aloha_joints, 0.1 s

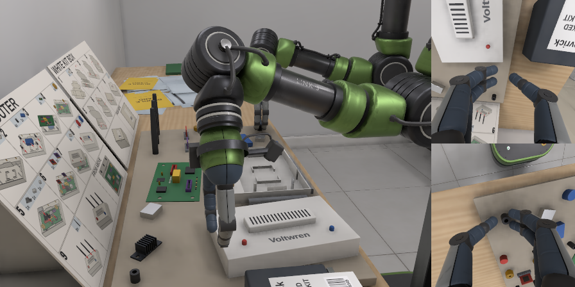R joints 11 -9 116 -31 -102 -104, 390 -314 35, 2 17 -99, 10 98 17, 18, tips 0 -18 145, 12 17 147, -12 17 147. L joints 4 22 90 -41 -105 -106, 585 325 108, 0 0 -100, -3 100 0, 19, tips 0 19 145, 12 -17 147, -12 -17 147. Torso joints 595. Base. Camera 643 804 435, -10 -92 -38, -99 11 -1
[0.067, 0.377, 1.568, -0.724, -1.829, -1.843, 0.15, 0.000, 0.019, 0.145, 0.012, -0.017, 0.147, -0.012, -0.017, 0.147, 0.195, -0.155, 2.032, -0.537, -1.786, -1.808, 0.15, 0.000, -0.018, 0.145, 0.012, 0.017, 0.147, -0.012, 0.017, 0.147, 0.595, 0.000, 0.000, 0.000]

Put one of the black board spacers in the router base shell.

[0.067, 0.377, 1.567, -0.724, -1.829, -1.843, 0.15, 0.000, 0.019, 0.145, 0.012, -0.017, 0.146, -0.012, -0.017, 0.146, 0.197, -0.155, 2.027, -0.530, -1.783, -1.807, 0.09, 0.000, -0.015, 0.146, 0.012, 0.013, 0.147, -0.012, 0.013, 0.147, 0.595, 0.000, 0.000, 0.000]
